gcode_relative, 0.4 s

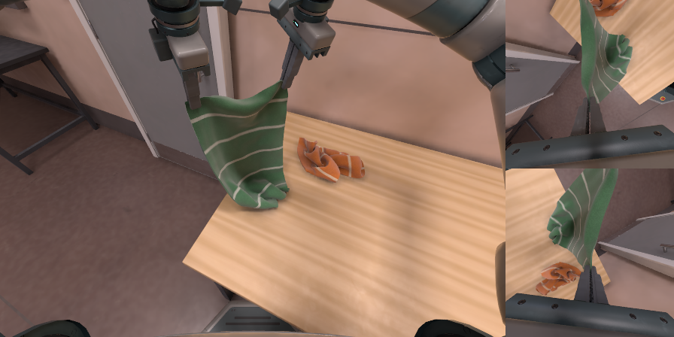R 653 -88 1164, 27 12 -96, 84 45 29, 3. L 547 133 1175, 26 12 -96, -85 -44 -29, 4. Base. Head 0 50. Camera 133 0 1434, 64 0 -77, 0 -100 0

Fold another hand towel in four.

T1 G91 G1 X-17.7 Y-9.1 Z52.8 A2.0 B-4.3 C-7.5 S1.5
T2 G91 G1 X8.6 Y7.7 Z48.8 A1.9 B-4.4 C-7.2 S0.0
